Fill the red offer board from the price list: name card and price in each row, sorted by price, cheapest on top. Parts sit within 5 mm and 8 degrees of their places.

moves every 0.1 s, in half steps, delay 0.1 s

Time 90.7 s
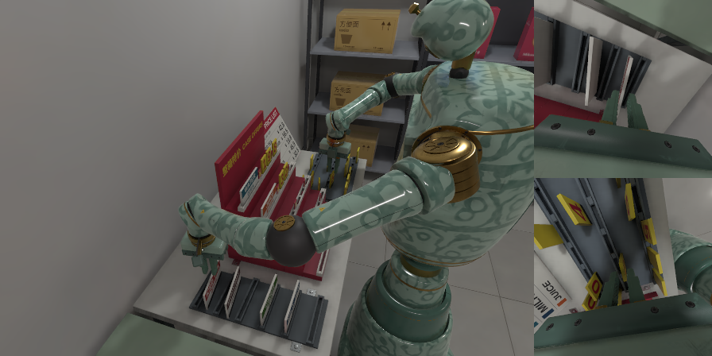C536 R558693521500600501590501456016e617619558 L450689398501600499402501521016e504613354

R502522499
R500512500
R500504500
R500500500500500500484
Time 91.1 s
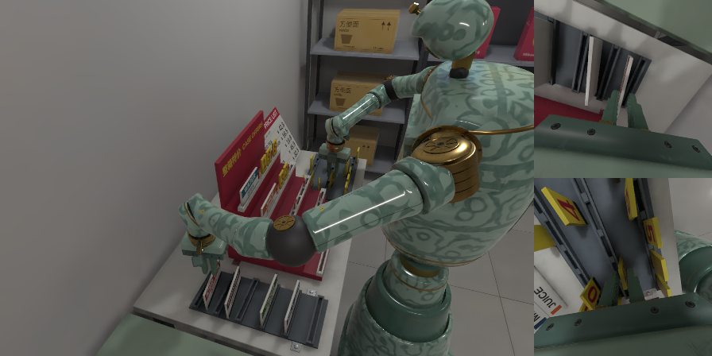C536 R558698521500600501590501456016e617621557 L450688398501600499402501521016e504613354

hold
hold
hold
R502496499
R502490499
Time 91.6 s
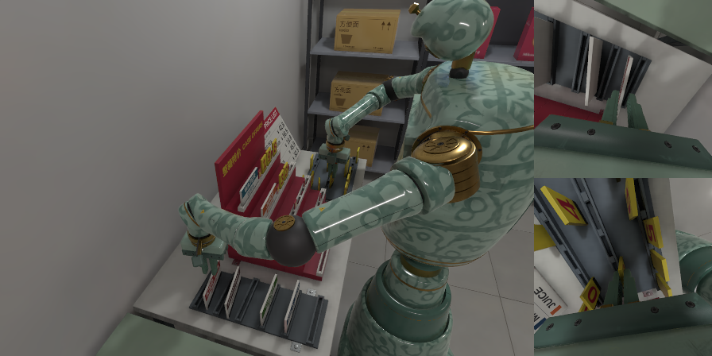C536 R558698521500600501590500456005e617621557 L450688398501600499402501521016e504613354

R500472500
R497446499
R487422491
R471406480502498499500
